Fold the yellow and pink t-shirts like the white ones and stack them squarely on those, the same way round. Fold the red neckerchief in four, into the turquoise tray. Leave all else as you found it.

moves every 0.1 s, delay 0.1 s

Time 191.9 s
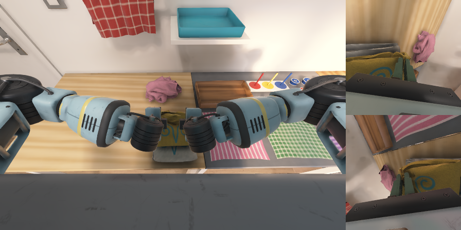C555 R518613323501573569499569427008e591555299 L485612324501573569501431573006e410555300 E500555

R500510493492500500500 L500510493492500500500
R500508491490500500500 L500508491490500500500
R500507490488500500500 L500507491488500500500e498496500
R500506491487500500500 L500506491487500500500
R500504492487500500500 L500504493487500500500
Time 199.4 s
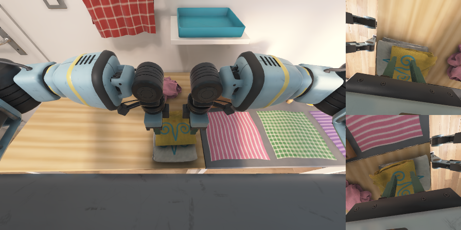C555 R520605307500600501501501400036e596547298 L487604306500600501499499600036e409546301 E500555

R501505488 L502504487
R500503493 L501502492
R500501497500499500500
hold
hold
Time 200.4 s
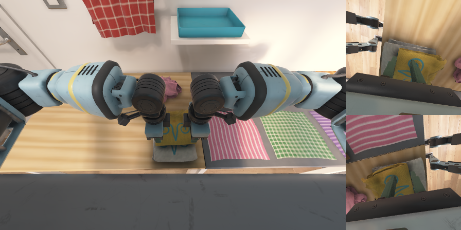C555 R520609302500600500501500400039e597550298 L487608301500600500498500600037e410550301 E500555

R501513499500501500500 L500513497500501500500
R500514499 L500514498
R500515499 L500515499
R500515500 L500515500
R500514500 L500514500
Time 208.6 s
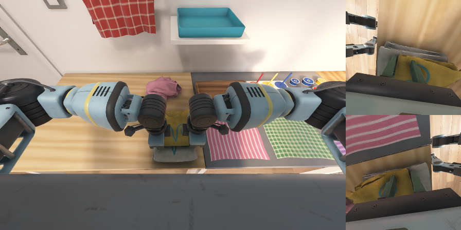C555 R520622302500600501500501400032e596557297 L487621300500600501499499600031e410557300 E500555

R500502501499500500494 L500502502499500500494
R500502501 L500502502
R500502502500500500495 L500502502499500500494
L500502502
R500502502499500500494 L499503502499500501495
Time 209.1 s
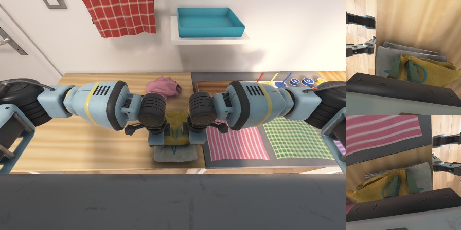C555 R520622303500600501500501400020e596557297 L488621301500600500499500600020e410557300 E500555

R500502502 L499502502
R500502502500500500495 L500502502500500500495
R500502503 L500502502
R500503503500500500496 L499502503500500500496
R501503503
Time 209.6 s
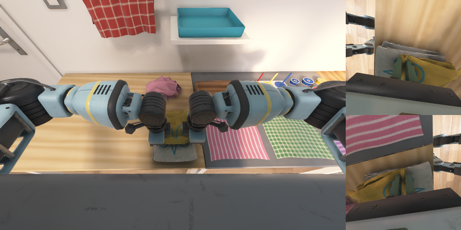C555 R520622304500600500501500400009e596557297 L488621302500600500500500600008e410557300 E500555

R501503504 L500502504
L500502504
R500503504 L499502504
hold
hold
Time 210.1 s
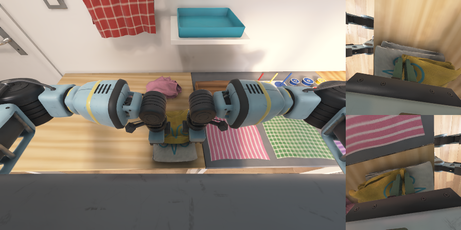C555 R520622305500600500501500400009e596557297 L488621303500600500500500600008e410557300 E500555

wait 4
R501501502 L500500502
R501499501501501500500 L499498502501500500500
R500496500503501500500 L499494501502500500500
R500492498504500500500e500492501 L499491499504500500500e500490501
R499490496505500500500 L500489497505500500500
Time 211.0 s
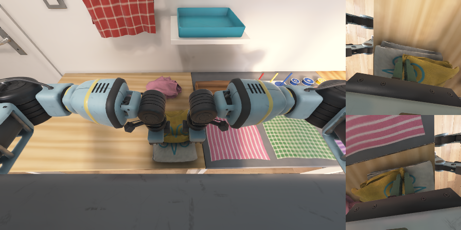C555 R520620304500600503500503400008e597555297 L487619303500600503500497600007e410555300 E500555

R499490494505500500500 L500490495506500500500
R499493492506500500500 L499493493506500501500
R499495491507500500500 L499495491507500501500
R500497488508500500500 L500496488508500500500
R500497486509500500500 L500497486508500500500
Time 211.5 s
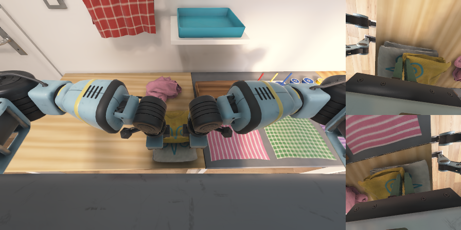C555 R520616300500599516500516401008e596554297 L487615299500599516500484599007e411553301 E500555

R500498485509500500500 L500498486509500500500
R500500486508500500500 L500499487509500500500
R500503487508500500500 L500502488508500500500
R500506489507500499500 L500505490507500500500
R500507491507500500500 L500508491507500501500
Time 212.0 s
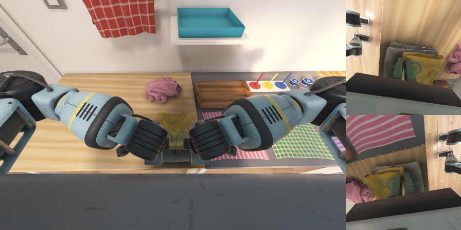C555 R520617293500595531500531405008e593556299 L487616292500595531500469595007e414554302 E500555

R500507492506500500500 L500508492506500500500
R500506494504500500500 L501506494504500500500
R500504497502500500500 L500504497
R501502499 L500502499501500500500
hold
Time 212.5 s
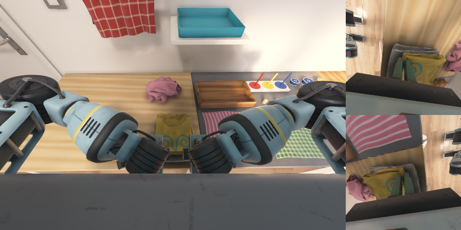C555 R520619290500593537500537407007e590559299 L487618289500593537500463593007e418557302 E500555

hold
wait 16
R500500500500500500497 L500500500500500500497
hold
hold
L500500500500500500507
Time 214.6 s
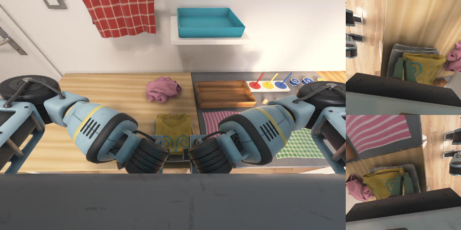C555 R520620290500593537500537407006e591559299 L487618289500593537500463593006e418557302 E500555

R500500500500500500505 L500500500500500500510
R500500499 L500500499500500500505
R500500498500500500509 L500500498500500500504
R500500497499500500500 L500499497499500500500
R500499497498500500507 L500499497498500500507
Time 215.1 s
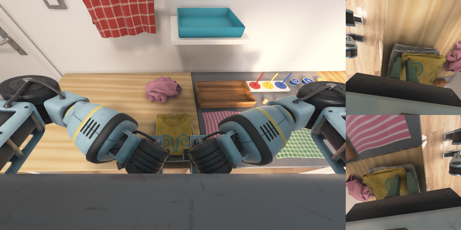C555 R520620289500593537500537407020e590559299 L487618289500593537500463593020e418557302 E500555

R500498497498500500500 L500498497497500500500
R500495496496500500505 L500496495495500500505
R501490493491500500500e505489501 L499490493491500500500
R502485493487500500503 L498485493487500500504e490489499
R502482496486500500500 L497481496486500500500e488485499
